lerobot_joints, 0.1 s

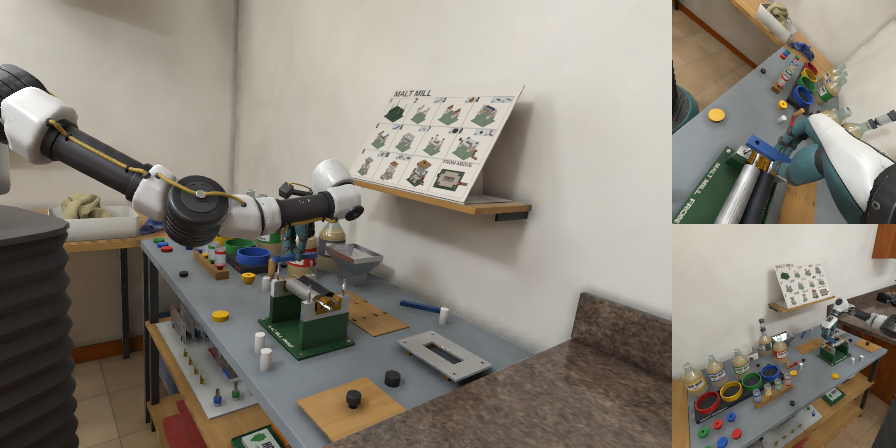R joints 33 54 52 -99 95 95, 457 -478 176, 0 1 -100, 51 86 1, 10, tips 16 33 125, 24 59 126, 6 59 125, -10 43 56, -22 42 51. Torso joints 417. Base. Camera -395 -947 471, 89 39 -22, 42 -91 8
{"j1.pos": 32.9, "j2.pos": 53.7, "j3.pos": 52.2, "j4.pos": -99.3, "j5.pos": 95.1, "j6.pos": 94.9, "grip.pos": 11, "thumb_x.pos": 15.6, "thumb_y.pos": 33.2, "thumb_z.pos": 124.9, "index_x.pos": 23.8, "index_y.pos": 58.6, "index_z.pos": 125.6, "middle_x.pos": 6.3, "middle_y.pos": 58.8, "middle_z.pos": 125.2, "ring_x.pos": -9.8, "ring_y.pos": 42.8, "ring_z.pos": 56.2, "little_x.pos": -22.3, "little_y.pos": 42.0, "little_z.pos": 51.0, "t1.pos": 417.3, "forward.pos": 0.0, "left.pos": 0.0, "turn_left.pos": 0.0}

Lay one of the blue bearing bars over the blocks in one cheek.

{"j1.pos": 32.8, "j2.pos": 53.7, "j3.pos": 52.0, "j4.pos": -99.3, "j5.pos": 95.0, "j6.pos": 94.6, "grip.pos": 0, "thumb_x.pos": 17.6, "thumb_y.pos": 56.0, "thumb_z.pos": 116.9, "index_x.pos": 21.8, "index_y.pos": 47.6, "index_z.pos": 121.6, "middle_x.pos": 5.8, "middle_y.pos": 49.0, "middle_z.pos": 121.2, "ring_x.pos": -10.0, "ring_y.pos": 42.1, "ring_z.pos": 56.0, "little_x.pos": -22.0, "little_y.pos": 42.1, "little_z.pos": 51.0, "t1.pos": 417.3, "forward.pos": 0.0, "left.pos": 0.0, "turn_left.pos": 0.0}
